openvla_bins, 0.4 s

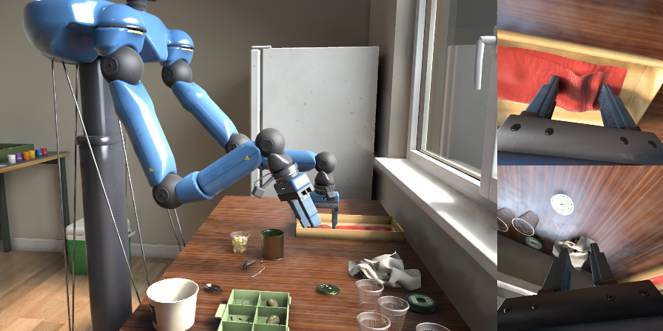R 156 142 1033, 46 89 7, -43 15 89, 31. L 253 211 1389, 0 99 17, -99 -2 14, 62. Base. Camera 1215, 0 -99 -17

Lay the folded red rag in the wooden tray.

128 128 128 128 128 128 83 122 128 129 128 128 128 186 128 128 128
